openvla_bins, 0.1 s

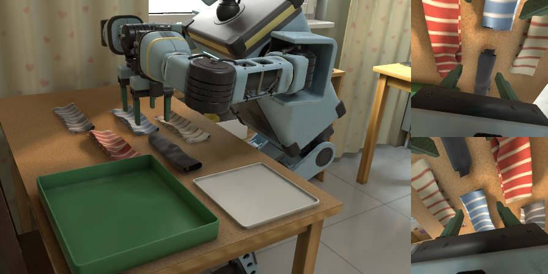R -203 -96 1247, -3 92 39, -90 14 -41, 74. L -149 -51 1149, -4 92 39, 90 -14 42, 74. Base. Camera 506, 5 -92 -40

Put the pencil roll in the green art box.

128 128 128 128 128 128 172 128 128 128 128 128 128 173 125 140 131
